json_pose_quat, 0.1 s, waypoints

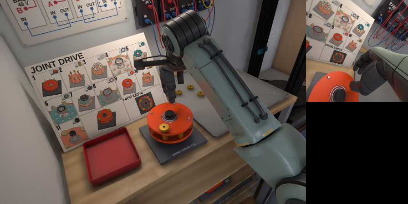R 585 14 142, 1 0 -100, 92 -40 1, 33, tips 20 30 148, 31 82 150, 8 82 150, -13 48 80. Base. Camera 155 265 504, 72 -31 -62, -48 -87 -11
{"arm": {"position": [0.585, 0.014, 0.142], "rotation": [0.004, 0.837, 0.548, 0.004], "gripper": 0.033, "thumb": [0.020, 0.030, 0.148], "index": [0.031, 0.082, 0.150], "middle": [0.008, 0.082, 0.150], "ring": [-0.013, 0.048, 0.080]}, "base": [0.000, 0.000, 0.000]}

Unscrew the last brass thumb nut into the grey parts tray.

{"arm": {"position": [0.565, 0.033, 0.140], "rotation": [-0.001, 0.829, 0.559, -0.001], "middle": [0.008, 0.083, 0.150]}}
